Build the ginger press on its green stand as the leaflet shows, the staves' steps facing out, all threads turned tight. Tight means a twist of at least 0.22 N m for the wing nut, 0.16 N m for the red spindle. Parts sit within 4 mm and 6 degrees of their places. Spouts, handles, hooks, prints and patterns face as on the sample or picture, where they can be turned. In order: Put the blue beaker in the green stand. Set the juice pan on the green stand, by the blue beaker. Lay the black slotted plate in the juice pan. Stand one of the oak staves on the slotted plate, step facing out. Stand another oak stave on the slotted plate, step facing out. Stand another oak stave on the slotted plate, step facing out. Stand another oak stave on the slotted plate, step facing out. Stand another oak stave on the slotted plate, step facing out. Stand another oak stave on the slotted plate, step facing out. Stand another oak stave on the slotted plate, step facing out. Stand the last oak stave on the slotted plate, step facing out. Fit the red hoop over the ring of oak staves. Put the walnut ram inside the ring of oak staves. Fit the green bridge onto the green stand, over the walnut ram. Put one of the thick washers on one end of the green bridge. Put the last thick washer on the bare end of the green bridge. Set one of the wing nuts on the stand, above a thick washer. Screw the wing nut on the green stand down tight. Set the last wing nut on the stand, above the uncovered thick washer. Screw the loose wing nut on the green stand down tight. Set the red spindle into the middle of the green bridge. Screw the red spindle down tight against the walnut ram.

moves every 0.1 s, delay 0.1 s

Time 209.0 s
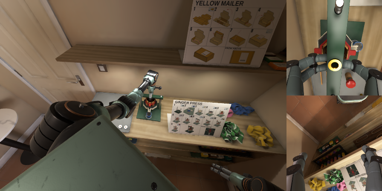C548 R614666254517597519425500566126t500425646i512574647m488574647e557630181 L519665395500600500484500401026t500523629i512480630m488480630e477608327 E541548

Lt500495498i500504499m500504499
Lt500501500i500499500m500499500
Lt500502500i500498500m500498500
Lt500503500i500497500m500497500
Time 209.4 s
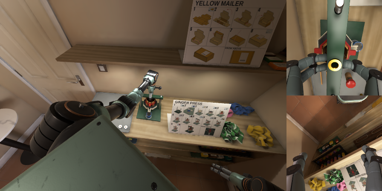C548 R614666254517597519425500566126t500425646i512574647m488574647e557630182 L519665395500600500484500401029t500524629i512479630m488479631e478608327 E541548

Lt500504501i500496500m500496500
Lt500507501i500493500m500493500
Lt500504500
Li500496500m500496500
